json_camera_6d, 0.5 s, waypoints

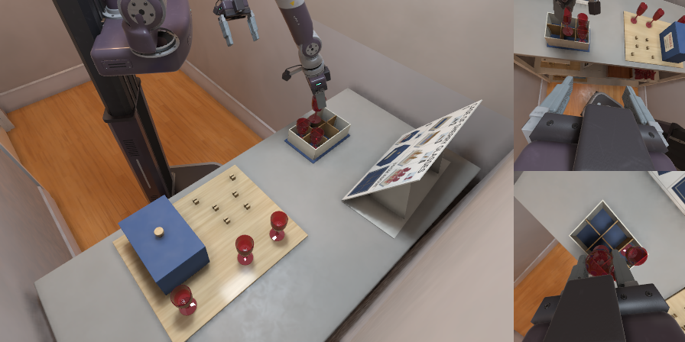R 218 -249 1051, 30 55 77, 15 78 -61, 46. L -48 -455 1040, 30 93 21, -83 36 -43, 94. Base. Camera 845, 1 -61 -79
{"right": {"position": [0.218, -0.249, 1.051], "rotation": [0.941, -0.301, -0.155, 0.148, 0.776, -0.613], "gripper": 0.046}, "left": {"position": [-0.048, -0.455, 1.040], "rotation": [0.472, 0.044, -0.881, -0.830, 0.358, -0.427], "gripper": 0.094}, "base": [0.000, 0.000, 0.000]}

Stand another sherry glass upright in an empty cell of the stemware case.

{"right": {"position": [0.217, -0.204, 1.109], "rotation": [0.939, -0.305, -0.159, 0.147, 0.775, -0.615], "gripper": 0.042}, "left": {"position": [-0.048, -0.455, 1.040], "rotation": [0.471, 0.044, -0.881, -0.831, 0.358, -0.426], "gripper": 0.094}, "base": [0.000, 0.000, 0.000]}
